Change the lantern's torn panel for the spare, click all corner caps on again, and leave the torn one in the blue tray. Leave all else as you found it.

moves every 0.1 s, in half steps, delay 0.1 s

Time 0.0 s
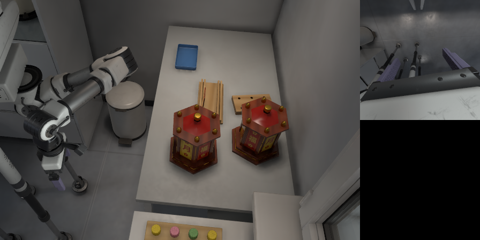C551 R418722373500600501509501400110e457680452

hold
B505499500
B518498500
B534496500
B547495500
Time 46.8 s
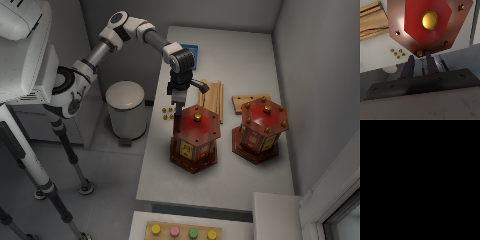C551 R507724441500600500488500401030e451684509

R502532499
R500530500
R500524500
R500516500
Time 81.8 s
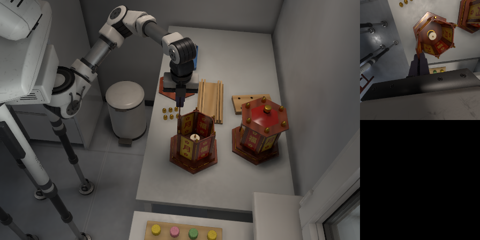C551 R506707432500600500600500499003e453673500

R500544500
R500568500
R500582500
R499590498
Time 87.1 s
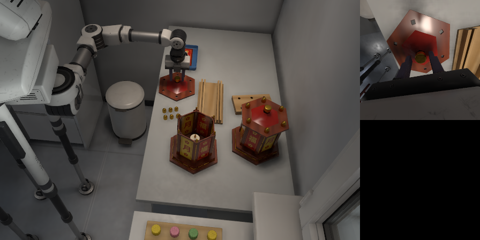C551 R504766525500600500600500497044e414713529

R500500500500500500460
R500500500500500500460
R500500500500500500460
R500500500500500500460
R500500500
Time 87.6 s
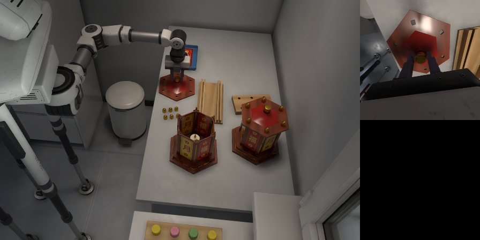C551 R504766525500600500600500497028e414713529

hold
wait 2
R500488500
R500472500
R501444497
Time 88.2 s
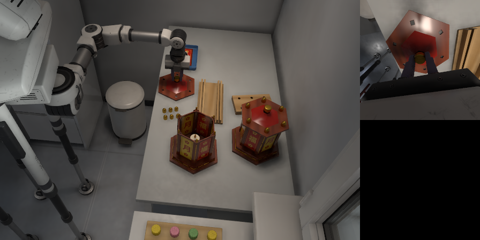C551 R504765525500600500600500497027e414713529

R503420492
R504402480
R506396466
R510400451e522432485
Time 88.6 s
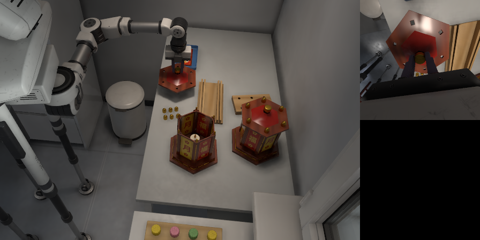C551 R505748522500600500600500497027e415705528

R513408440e521420479
R514418429e524430477
R516426419
R517436412
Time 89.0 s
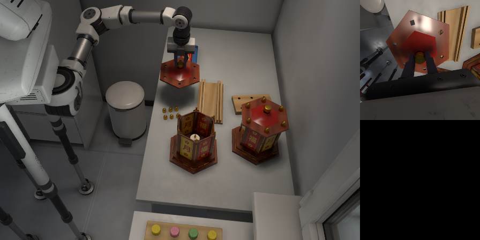C551 R508729508500600500600500497027e420690525

R518444405
R518450400
R520458399
R521466397e558486472
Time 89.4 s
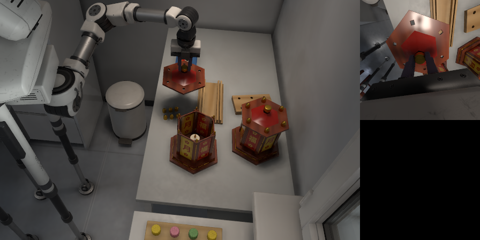C551 R512718488500600500600500497027e428682519

R520472395e560486469
R519476393
R521480392
R523486391
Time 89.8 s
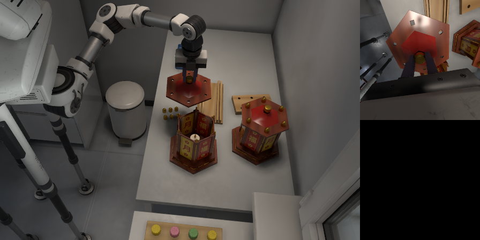C551 R516712466500600500600500497027e440678513

R523492391
R520498390
R519504393
R517512410
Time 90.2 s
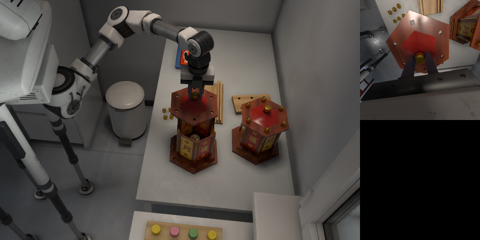C551 R521711443500600500600500497027e453674502

R513518434e541510465
R508522465e526520485
R503524488e513518498
R500516500
